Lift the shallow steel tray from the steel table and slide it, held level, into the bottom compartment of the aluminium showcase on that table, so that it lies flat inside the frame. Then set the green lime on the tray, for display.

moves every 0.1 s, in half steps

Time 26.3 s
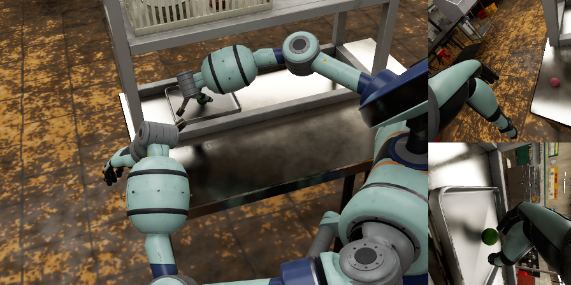C541 R476724567550575544437496578051t515514624i521580626m504580625r488581622e550666525 L441701450500600499588499452096t515512623i521394624m504394625r487393622e471693366

R519460446
R523468427e492478487
R529476412
R529482403
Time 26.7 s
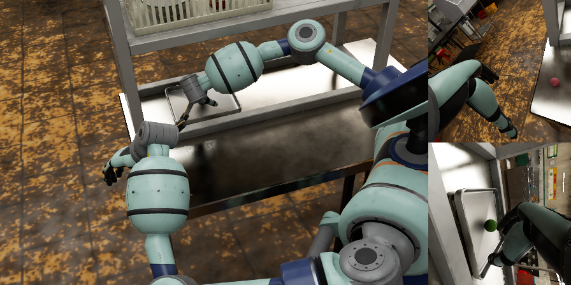C541 R480718551550575544437496577051t515514624i521580626m504580625r488581622e552658525 L441701450500600499588499452096t515512623i521394624m504394625r487393622e471693366

R531484403
R531484401
R529484401e477492474
R528486406e474492470
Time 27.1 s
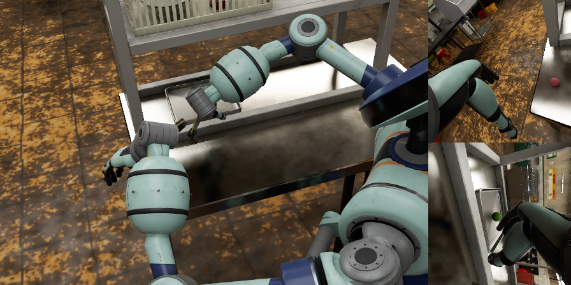C541 R486715530550575544437496578051t515514624i521580626m504580625r488581622e552653523 L441701450500600499588499452096t515512623i521394624m504394625r487393622e471693366

R525486414e474488466
R521488435e478482465
R515492457e481488471
R508496478
